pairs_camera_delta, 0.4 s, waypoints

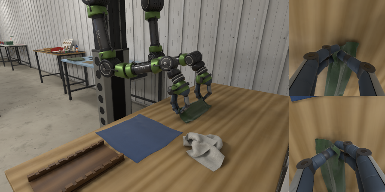R 172 72 892, 2 94 33, -73 -21 65, 0, tips 0 -9 144, 12 4 146, -12 4 146. L 336 12 1055, 2 94 33, 77 20 -60, 0, tips 0 8 145, 12 -3 147, -12 -6 147. Base. Camera 1279, -1 -94 -34

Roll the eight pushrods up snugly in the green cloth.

R: position x=-5 y=-23 z=-5 rotation rx=-3.4 ry=+1.2 rz=-3.2 thumb thumb_x=+0 thumb_y=+23 thumb_z=-14 index index_x=+0 index_y=-20 index_z=-11 middle middle_x=+0 middle_y=-20 middle_z=-11 | L: position x=-4 y=-23 z=-5 rotation rx=-3.0 ry=+1.3 rz=-3.5 thumb thumb_x=+0 thumb_y=-26 thumb_z=-15 index index_x=+0 index_y=+21 index_z=-12 middle middle_x=+0 middle_y=+21 middle_z=-11 | base forward=+0 left=+0 turn_left=+0.0
